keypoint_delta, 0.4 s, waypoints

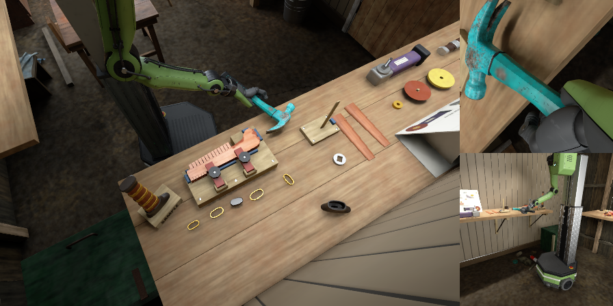R 132 752 626, 87 2 49, 19 91 -37, 0, tips 36 64 102, 20 38 68, 5 37 70, -9 34 66. Base. Camera 1623, -1 90 43, 100 1 0

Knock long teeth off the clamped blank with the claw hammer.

R505498499499500501500500500t499501500i499508487m501508486r500509481 B500500500
